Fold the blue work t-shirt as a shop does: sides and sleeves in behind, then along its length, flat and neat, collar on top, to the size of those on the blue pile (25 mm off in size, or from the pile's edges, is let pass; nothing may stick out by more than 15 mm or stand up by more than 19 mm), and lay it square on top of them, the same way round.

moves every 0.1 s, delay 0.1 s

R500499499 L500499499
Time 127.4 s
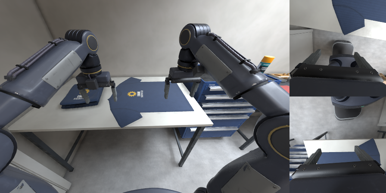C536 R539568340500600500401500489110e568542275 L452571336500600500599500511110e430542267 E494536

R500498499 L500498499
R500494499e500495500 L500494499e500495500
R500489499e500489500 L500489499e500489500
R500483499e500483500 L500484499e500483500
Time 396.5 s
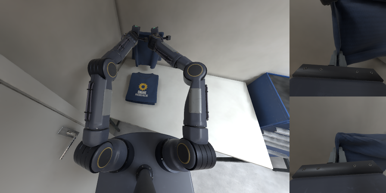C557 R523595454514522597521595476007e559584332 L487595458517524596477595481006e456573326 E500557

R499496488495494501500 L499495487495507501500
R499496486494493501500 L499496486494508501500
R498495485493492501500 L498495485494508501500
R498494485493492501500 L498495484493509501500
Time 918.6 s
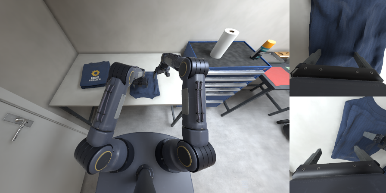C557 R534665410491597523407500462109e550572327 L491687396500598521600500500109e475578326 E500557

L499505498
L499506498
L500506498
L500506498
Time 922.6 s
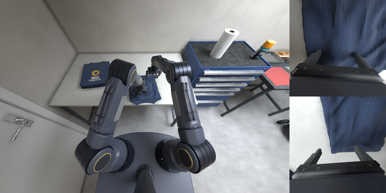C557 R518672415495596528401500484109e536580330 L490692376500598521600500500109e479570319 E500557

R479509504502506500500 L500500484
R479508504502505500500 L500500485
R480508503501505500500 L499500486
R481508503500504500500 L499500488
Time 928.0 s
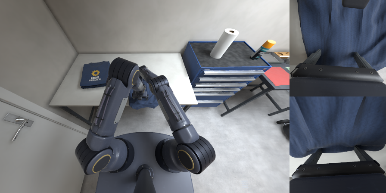C557 R492691423495590542401499489109e519603331 L491692365499598521600502493109e482566315 E500557

R510501496500504500500 L500500496500504500500
R510501496500504500500 L500501497500504500500
R509501496500504500500 L500501497500504500500
R509500496500504499500 L500500497500504500500
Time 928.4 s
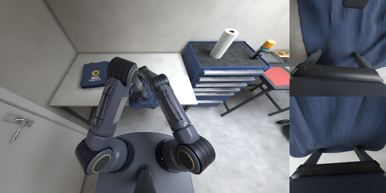C557 R496691422497590543400500495109e519600331 L491692364500598521599503488109e481565315 E500557

R507500497500503499500 L500500497500503500500
R506501497499502500500 L500501498500502500500
R505501498499502500500 L500501498500502500500
R504501498
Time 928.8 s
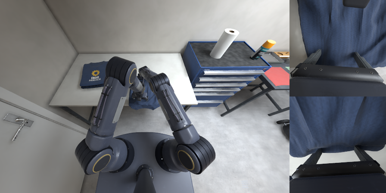C557 R498691421499591542400500498109e519599331 L491692363501598521599502484108e480565316 E500557

hold
hold
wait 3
L500500498500499500500
L500500497
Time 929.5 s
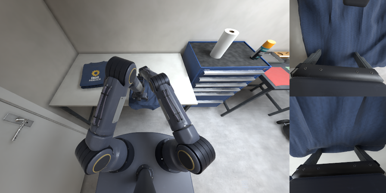C557 R498691421499591542400500499109e519599331 L491692363501598521599502483109e479565316 E500557

L500501496500498500500
L500501495500498500500
L500501494500498500500
L500500494500497500500
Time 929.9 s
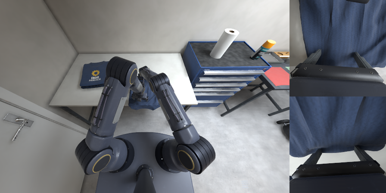C557 R498691421499591542400500499109e519599331 L491692362501598522599502486109e480565315 E500557

R501502499 L500500494
L500501494499497500500
L500501495
L500500495500498500500
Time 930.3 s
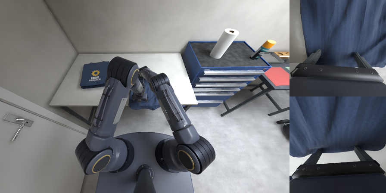C557 R498691421499591542400500499109e519599331 L491692360500598521599502489109e481564314 E500557

L500500495500498500500
L499500495500498500500
L500501497499498500500
L500500498
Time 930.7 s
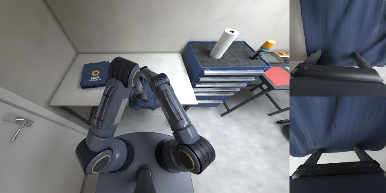C557 R498691421499591542400500499109e519599331 L490692359499598522600502492109e482564313 E500557

hold
L500500498
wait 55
R501501497 L500500497
R501501496 L500500496
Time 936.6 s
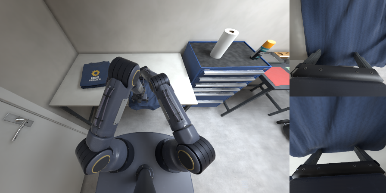C557 R498691421499591542400500499109e519599331 L490692359499598521600502492109e483564313 E500557

R501501495 L500500495
R501501494 L500500494
R501501493 L500500493
R501501492 L500500492
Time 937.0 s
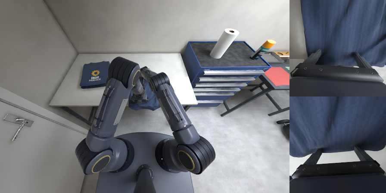C557 R498691419499591542400500499109e519597330 L490692357499598521600502492109e483563312 E500557

R501501492 L500500492
R501501492 L500500492
R501501492 L500500493
R501500493 L500500494
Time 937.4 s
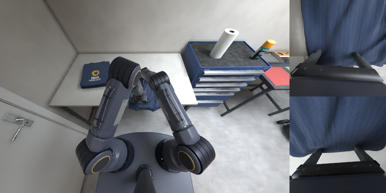C557 R498691417500591542400500499109e518594329 L490692355499598521600502492109e484563311 E500557

R501500494 L501500495
R501500496 L501500495
R501498497 L500498497
R501495498 L500495498
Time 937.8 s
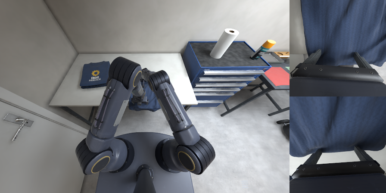C557 R498691415500591542400500499109e517592328 L491692353499598521600502492109e484562311 E500557

R501492499 L500493499
R500490499 L500492499
R500488499500499500500 L500491500
R501488498499499500500 L500490500
